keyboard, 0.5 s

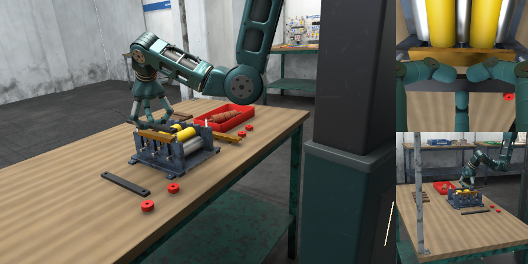R -162 277 798, 0 100 0, 37 0 -93, 22, tips 0 -16 132, 13 8 134, -23 13 137. Base. Camera 411, -3 36 93, 100 9 0

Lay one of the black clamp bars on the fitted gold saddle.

> d7 f3 w9 x15
